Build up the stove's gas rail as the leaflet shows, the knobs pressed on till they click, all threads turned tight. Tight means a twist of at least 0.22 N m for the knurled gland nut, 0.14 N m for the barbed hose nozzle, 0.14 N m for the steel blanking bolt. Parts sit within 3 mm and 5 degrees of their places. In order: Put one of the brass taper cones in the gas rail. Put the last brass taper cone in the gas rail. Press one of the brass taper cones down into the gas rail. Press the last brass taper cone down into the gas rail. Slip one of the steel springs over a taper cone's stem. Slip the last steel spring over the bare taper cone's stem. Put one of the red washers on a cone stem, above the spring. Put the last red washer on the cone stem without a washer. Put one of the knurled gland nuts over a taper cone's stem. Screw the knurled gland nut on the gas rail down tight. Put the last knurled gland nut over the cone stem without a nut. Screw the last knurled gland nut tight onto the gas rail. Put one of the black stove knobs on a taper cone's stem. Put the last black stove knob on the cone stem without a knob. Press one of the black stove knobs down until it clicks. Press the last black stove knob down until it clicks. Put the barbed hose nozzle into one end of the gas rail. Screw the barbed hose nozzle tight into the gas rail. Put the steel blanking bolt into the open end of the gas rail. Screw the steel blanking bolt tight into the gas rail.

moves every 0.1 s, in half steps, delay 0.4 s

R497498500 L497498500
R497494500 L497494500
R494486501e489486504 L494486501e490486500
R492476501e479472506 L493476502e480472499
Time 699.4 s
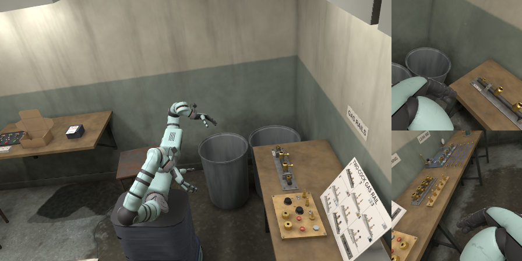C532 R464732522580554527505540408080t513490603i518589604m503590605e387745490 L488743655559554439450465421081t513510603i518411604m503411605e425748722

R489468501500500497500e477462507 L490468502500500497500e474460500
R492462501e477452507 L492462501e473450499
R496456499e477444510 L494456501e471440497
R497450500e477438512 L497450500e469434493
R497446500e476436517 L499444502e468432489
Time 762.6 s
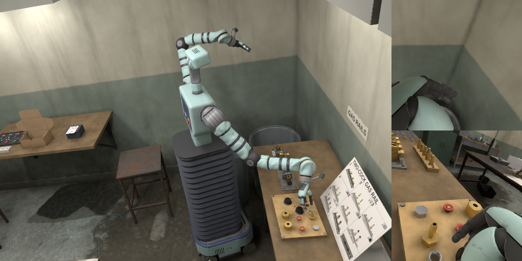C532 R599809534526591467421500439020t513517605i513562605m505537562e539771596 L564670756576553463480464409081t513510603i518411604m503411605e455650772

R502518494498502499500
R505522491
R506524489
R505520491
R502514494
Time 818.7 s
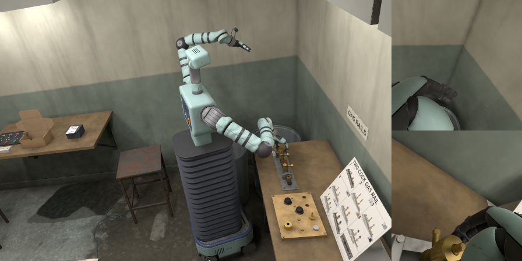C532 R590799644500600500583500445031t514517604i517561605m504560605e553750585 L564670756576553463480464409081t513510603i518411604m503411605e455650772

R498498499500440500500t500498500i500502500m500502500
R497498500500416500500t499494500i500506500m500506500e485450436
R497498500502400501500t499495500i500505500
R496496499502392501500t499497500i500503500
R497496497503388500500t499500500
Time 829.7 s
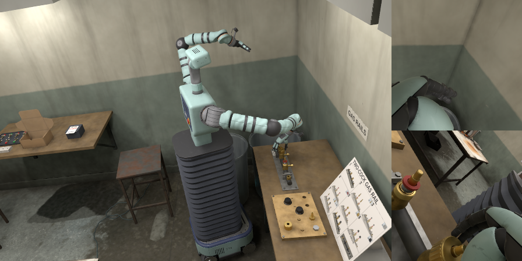C532 R590800644499600501407500463045t513511605i518568605m504568605e569729602 L564670756576553463480464409081t513510603i518411604m503411605e455650772

R500498500500398497500
R500498500501414498500
R498496499500438500500
R498496499498470499500
hold
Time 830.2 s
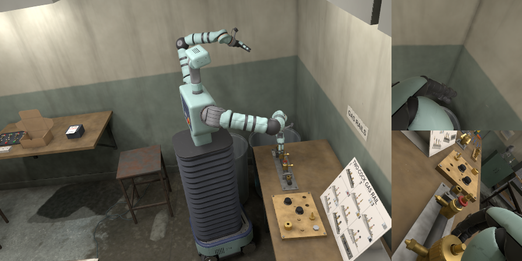C532 R590799644500600500485500401045t513511605i518568605m504568605e569729605 L564671756576553463480464409081t513510603i518411604m503411605e455650772

R498498499500500500500
R498498499
hold
Rt500504500i500496500m500495500
Rt500505500i500495500
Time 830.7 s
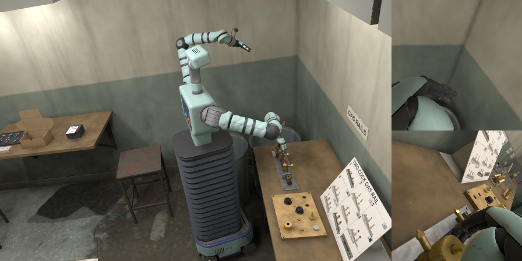C532 R590799644500600500523500403045t513511605i518568605m504568605e567733600 L564670756576553463480464409081t513510603i518411604m503411605e455649772

Rt500505500i500495500m500495500
Rt500499500i500495500m500495500
Rt500499500i500495500m500495500
Ri500498500m500495500
Rt500503500i500498500m500499500
Rt501514498i500492498m500497499
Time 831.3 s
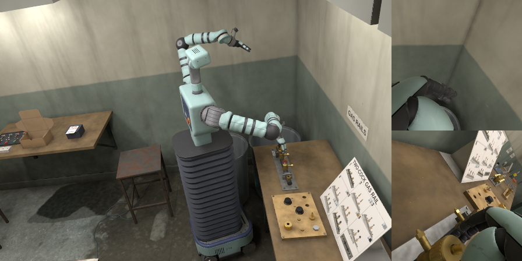C532 R590799644500600500523500403037t513514605i518564605m504564605e567733600 L564670756576553463480464409081t513510603i518411604m503411605e455649772

Rt502524494i500486496m500493497
Rt502527493i499483495m500491497
R498498499500512500500m500491497
R498498499500540500500t503527492i499481495m500489497
R498498499500570500500m500490497
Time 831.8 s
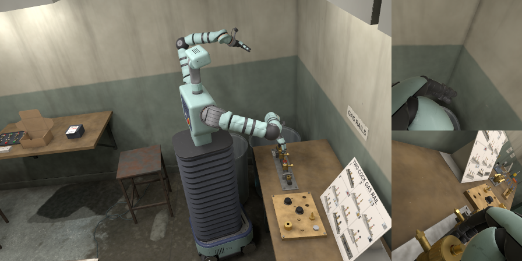C532 R590799644500600500523500403033t513514605i518560605m504560605e567733600 L564670756576553463480464409081t513510603i518411604m503411605e455649772

R498498499500592500500
R498498499500604500500
R498498499500608500500
R497498497500610500500
R497498497501608498500
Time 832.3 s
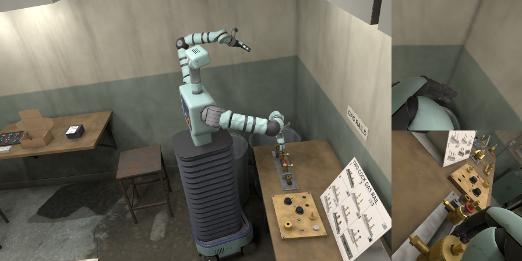C532 R590800644500600500485500401031t512515604i518560605m503559605e569730604 L564670756576553463480464409081t513510603i518411604m503411605e455649772

R497498497501608498500
R497498497500610500500
R497498497500608500500
R497498497501608498500
R497498497503608500500
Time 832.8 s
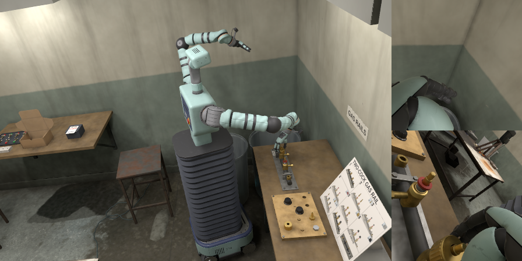C532 R590800644500600500408500461031t512516604i518560605m503559605e570726605 L564671756576553463480464409081t513510603i518411604m503411605e455649772

R497498497502610501500e466494421
R497498497500610500500
R497498497501608498500
R497498497501608498500t506528492e464472437
R498500496500604497500
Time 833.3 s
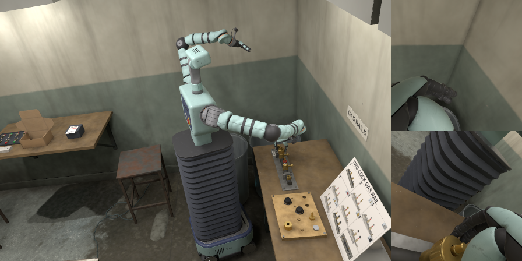C532 R590800645500600500420500560031t511515604i518559605m503559605e565727588 L564671756576553463480464409081t513510603i518411604m503411605e455650772

R498500496500596497500
R497498497501578498500
R493498499502558501500
R493498499502550501500e479526478
R493500499500556500500
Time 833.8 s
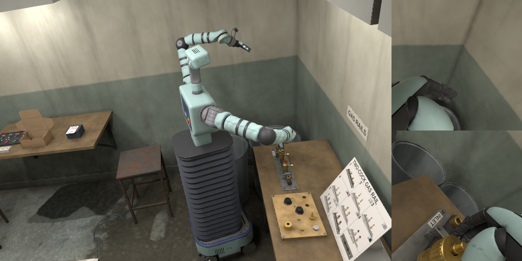C532 R590800645500600499508501600031t512516605i518560606m503559605e556720571 L564670756576553463480464409081t513510603i518411604m503411605e455650772

R493500499498574499500
R494498501500594497500
R496498499500606497500
R497498500500610497500
R497498500500608497500
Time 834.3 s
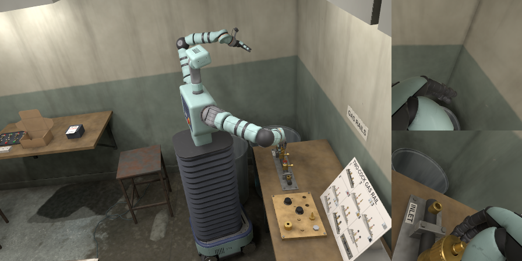C532 R590800644498600500563501578031t512516604i518560606m503559605e552719567 L564671756576553463480464409081t513510603i518411604m503411605e455649772

R497498500498606499500
R497498500498596499500
R496498502497580497500e516544562
R497498503498548499500
Rt504527492i498480493
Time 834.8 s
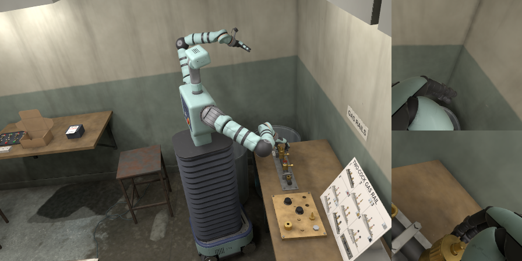C532 R590800644499600501599501490031t513516605i518560606m503559605e551738572 L564670756576553463480464409081t513510603i518411604m503411605e455649772

hold
hold
Rt503522494i500484495m501492497
R497496500t501509499i501494499m500497499
R497496500498496499500t499500500i501500500m500501500
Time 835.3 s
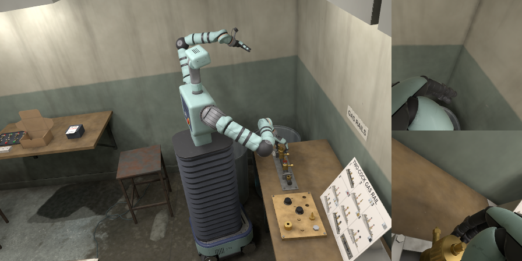C532 R590800644500600501583500444031t513516605i517560606m503559605e554747584 L564670756576553463480464409081t513510603i518411604m503411605e455649772

R499496502498488499500t499499500i500501500
R499498502500464500500t499499500i500502500m500502500
R497498500500440500500t499498500i500502500m500502500
R496496499500416500500t499496500i500504500m500505500
R496496499500398500500t500495500i500505500m501507500e480438432
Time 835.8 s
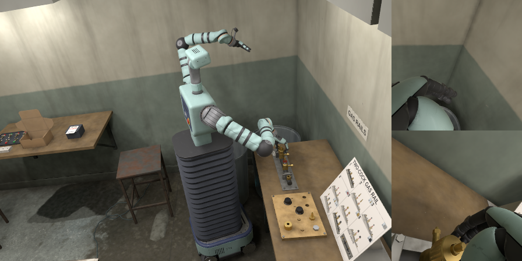C532 R590800644500600500584500446034t514514605i517562606m503560605e554747584 L564670756576553463480464409081t513510603i518411604m503411605e455649772

R497496500502392501500t500497500
R497498500502392501500t500499500
R497498500502392501500t500501500m500501500
R497496500502396501500e516420493
R498494499503416500500
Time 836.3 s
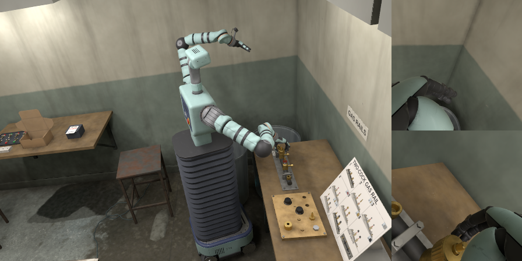C532 R590800644500600499599500516044t513510605i517567606m503567605e551738572 L564670756576553463480464409081t513510603i518411604m503411605e455649772

R501494498503434500500e536428529
R501494498502444501500
R503494497499444502500e513500516
R500498500497422500500
R496496499502400501500
